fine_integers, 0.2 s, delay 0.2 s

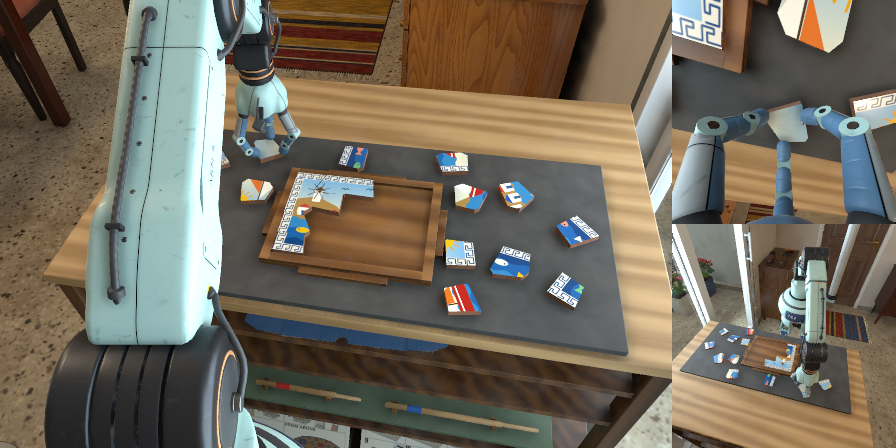R 578 175 34, 0 0 -100, 16 99 0, 42, tips 0 -28 145, 26 15 145, -26 15 145. Base. Camera -158 -209 718, 63 22 -75, 28 -96 -5
57775,17465,3428,2554,31276,2,4227,0,-2779,14530,2551,1493,14543,-2616,1480,14512,0,0,0

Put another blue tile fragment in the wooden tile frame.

57730,17430,3573,2548,31290,-14,2532,0,-2261,14400,1620,973,14340,-1685,946,14244,1,-5,-1
